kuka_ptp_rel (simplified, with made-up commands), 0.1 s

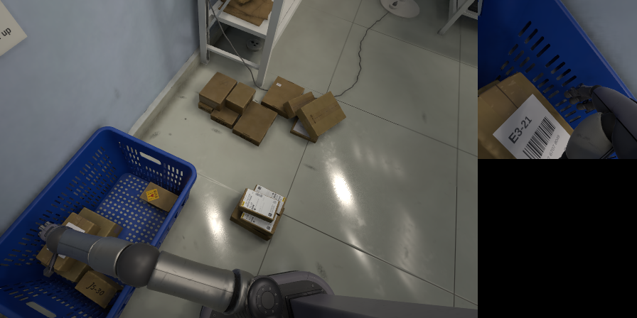R joints 111 23 -8 52 -13 -19 20, 651 -420 194, 4 2 -100, 83 -55 2, 81, tips 13 -25 95, 18 103 96, 4 104 96, -11 104 93. Torso joints 70. Base. Camera 169 -214 1104, -16 -43 -89, -98 16 10

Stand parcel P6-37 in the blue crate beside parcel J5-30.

PTP_REL {A1 2.49, A2 -0.07, A3 -0.57, A4 -0.01, A5 0.03, A6 -2.84, A7 -0.18}
